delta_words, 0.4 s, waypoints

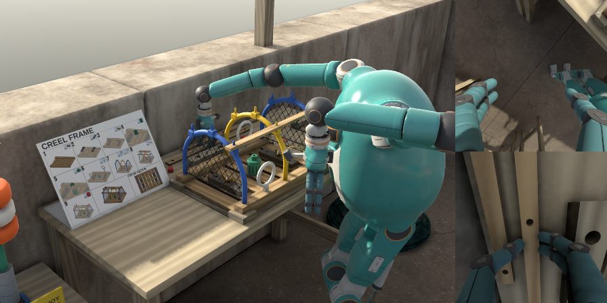R -101 945 1981, 0 100 0, 72 0 -70, 19, tips 0 -18 144, 12 18 146, -12 18 146. L 221 690 1138, 0 100 -1, 16 1 99, 110, tips 0 65 145, 12 -63 146, -12 -63 147. Base. Camera 955, 0 44 90, 100 0 0

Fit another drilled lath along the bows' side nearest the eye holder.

R right 5 up 37 near 9 tipaway 0 close 15t500532481i500474488m500474488 L right 0 close 1t500500500i500499500m500500500
